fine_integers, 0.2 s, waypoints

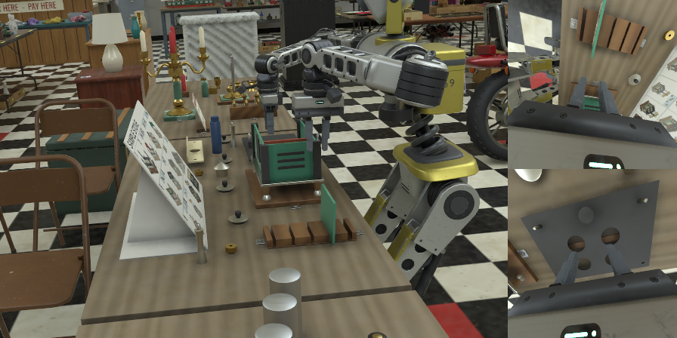R 340 -350 80, 0 0 -100, 0 -100 0, 52. L 304 247 189, 3 0 -100, 100 0 3, 24. Base. Camera 575 1597 596, -9 -94 -32, -99 11 -6
34043,-34976,8050,31391,12,57,5248,30391,24729,18882,22065,21988,319,2387,0,0,0

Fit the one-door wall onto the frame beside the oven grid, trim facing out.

34073,-34949,8089,31437,5,120,5248,31755,32628,15882,22200,22280,-39,2387,-19,1,0
